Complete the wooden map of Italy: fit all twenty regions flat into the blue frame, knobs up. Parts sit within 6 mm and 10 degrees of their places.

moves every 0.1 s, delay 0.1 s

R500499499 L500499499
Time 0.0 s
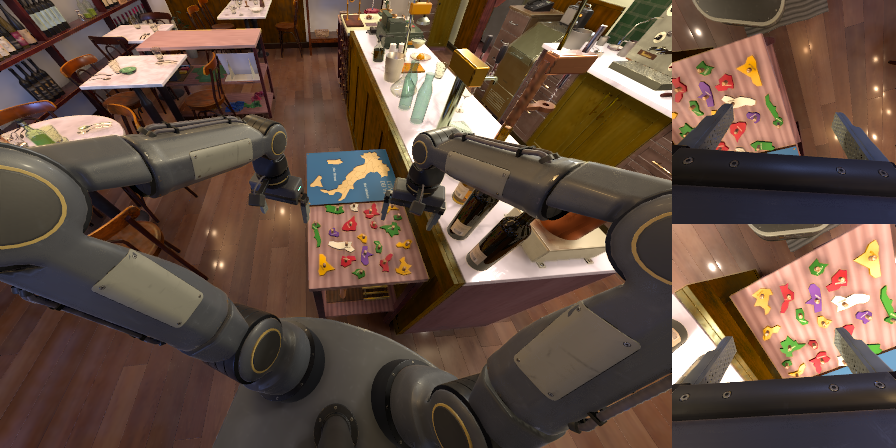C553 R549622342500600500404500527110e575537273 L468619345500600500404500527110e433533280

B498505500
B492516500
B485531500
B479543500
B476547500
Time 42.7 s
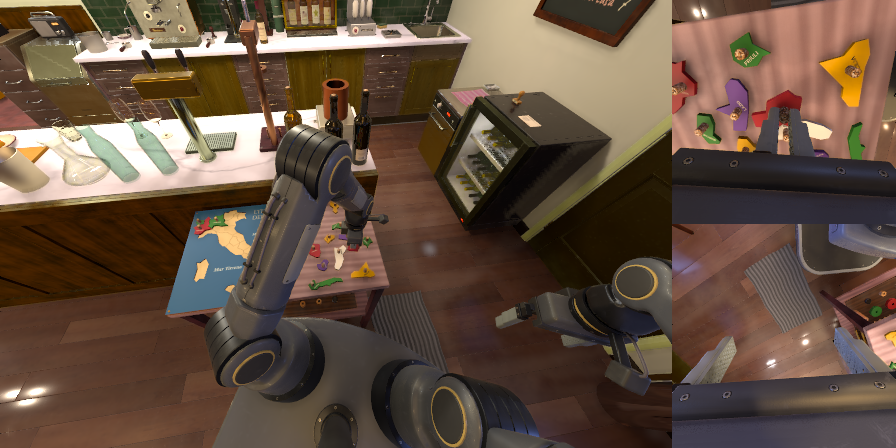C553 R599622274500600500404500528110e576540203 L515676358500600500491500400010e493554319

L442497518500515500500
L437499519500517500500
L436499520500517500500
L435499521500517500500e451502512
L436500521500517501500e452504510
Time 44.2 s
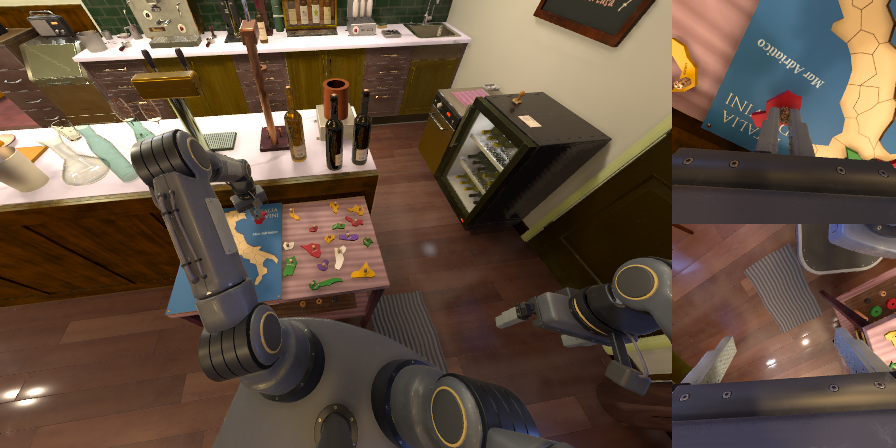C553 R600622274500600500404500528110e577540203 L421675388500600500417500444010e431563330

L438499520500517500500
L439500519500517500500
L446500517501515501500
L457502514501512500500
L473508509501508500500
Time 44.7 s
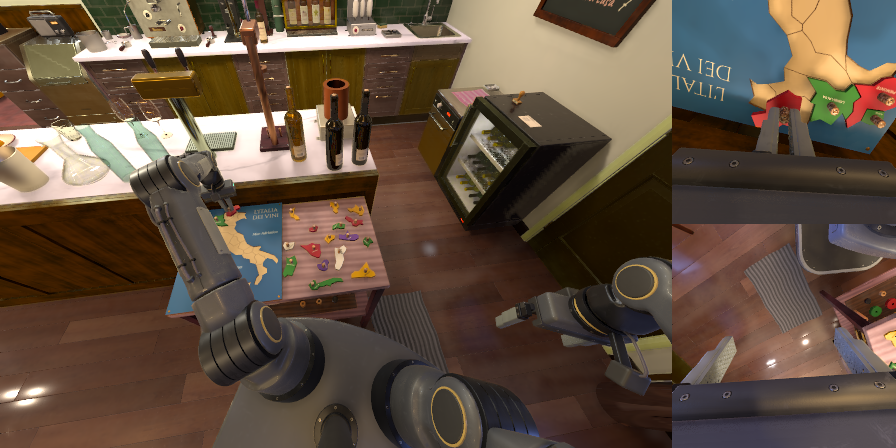C553 R600622274500600500404500528110e577540203 L391676398500600500405500469010e418579333

L487514504
L495514501500501501500
L499511500
L500506499
hold
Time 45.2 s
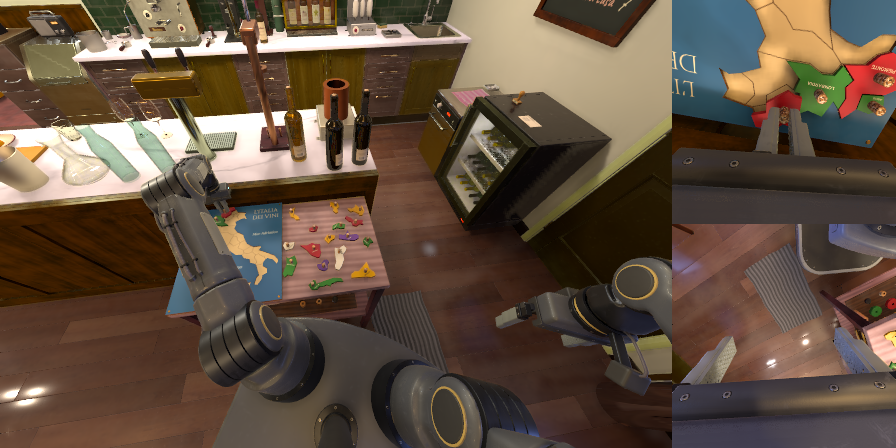C553 R600622274500600500404500528110e577540203 L386682400500600500403500474010e415589335

hold
hold
hold
hold
L502498499
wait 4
L501500500
L501502500
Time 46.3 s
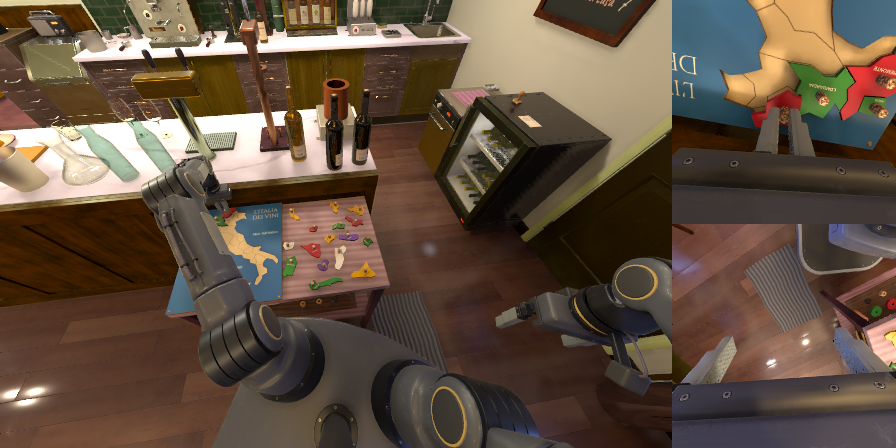C553 R600622274500600500404500528110e577540203 L386682400500600500404500474010e415589335

L501503499
L500503498
L500503498
L500504499500501500500
L500503500500500500500
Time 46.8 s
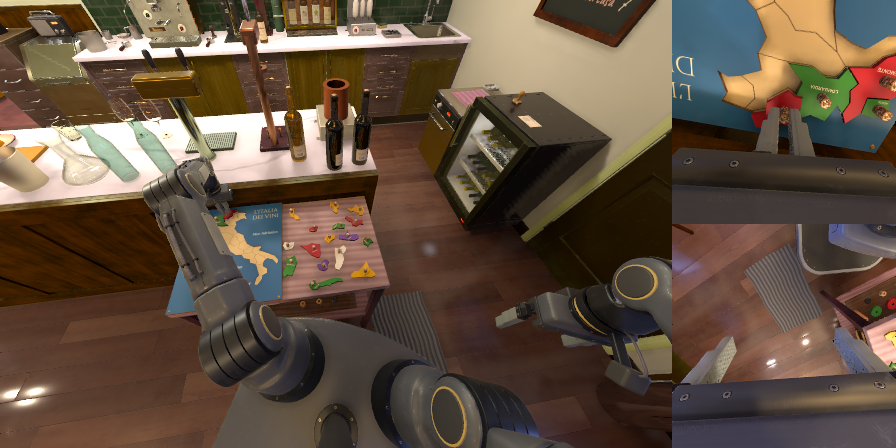C553 R600622274500600500404500528110e577540203 L386684400500600500404500474010e415590336

L500501500500498500500
hold
hold
L500499499501500500510
L500499499501500500509
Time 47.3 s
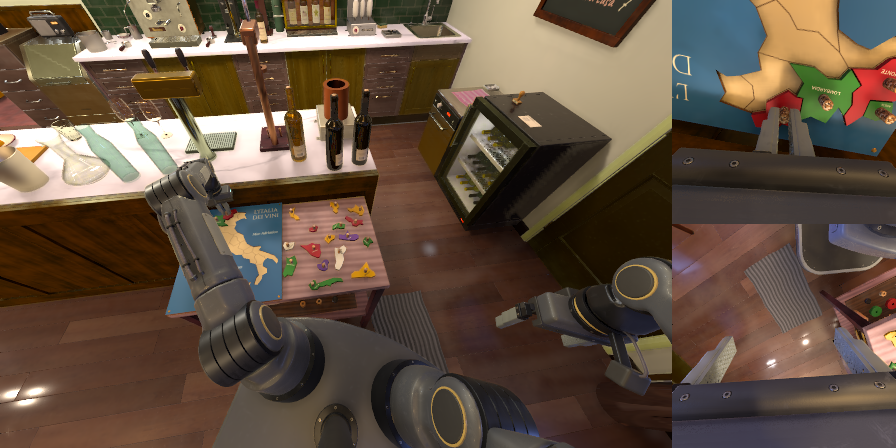C553 R600622274500600500404500528110e577540203 L386685400500600500404500472010e415591336

hold
hold
hold
hold
hold
L500494499
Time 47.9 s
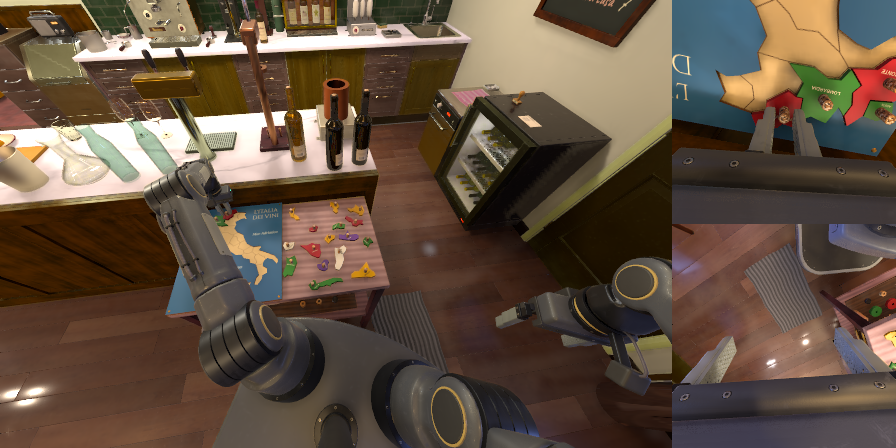C553 R600622274500600500404500528110e577540203 L386685400500600500404500472019e415590336

L501488499
L504482499500501500500
L509480497500502500508
L522483495500504500500
L536490492500506500500
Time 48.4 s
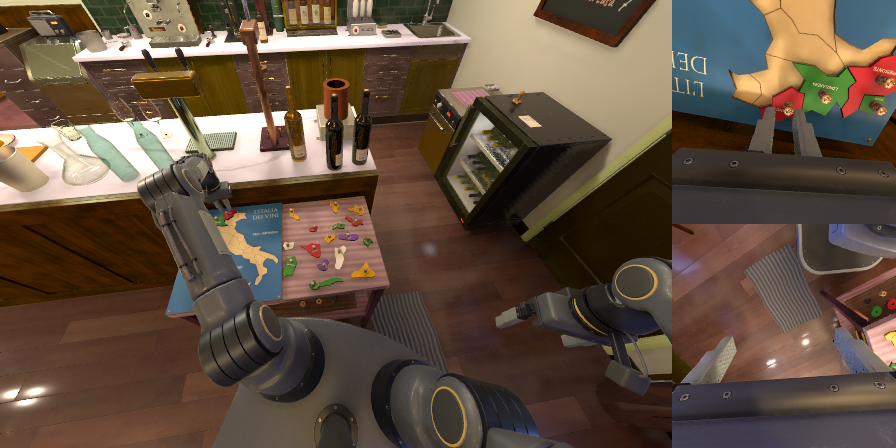C553 R600622274500600500404500528110e577540203 L388678399500600501403500474019e415586335

L552496489500508500500
L560498486500510500500
L565499485500511500500e519474496
L567499485500511500500
L565499486500511500500
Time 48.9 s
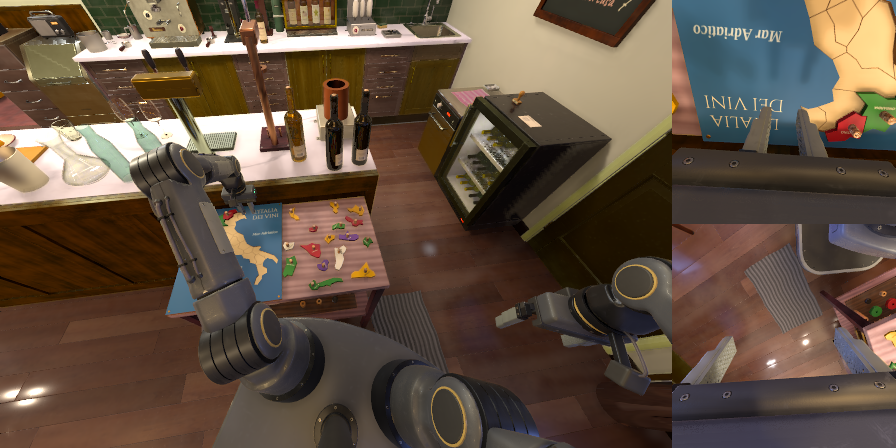C553 R600622274500600500404500528110e577540203 L416677394500600501400500490027e424571332

L566499486499511500500
L565499485499511500500
L566499485500512499500
L566499485500512499500
L566499485500511500500
